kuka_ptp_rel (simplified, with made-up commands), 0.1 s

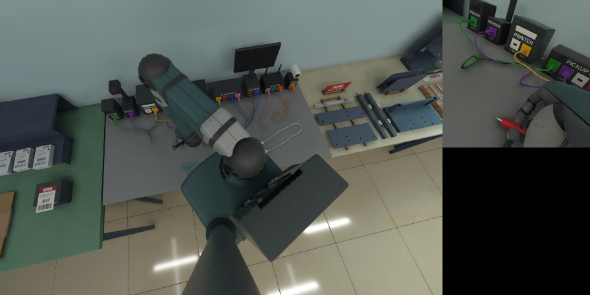R joints -10 71 127 -59 31, 448 98 -4, 9 33 -94, 97 -25 0, 0, tips 18 34 106, 19 56 108, 6 44 68. Torso joints 778. Base. Head -38 69. Camera -16 139 903, 29 -22 -93, -61 -79 0

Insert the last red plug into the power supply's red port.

GRIP(0.0)
SET_thumb({thumb_x -0.1, thumb_y 2.0, thumb_z -0.9})
SET_index({index_x 0.5, index_y -2.0, index_z -1.0})
SET_middle({middle_x 0.0, middle_y 0.0, middle_z -1.9})
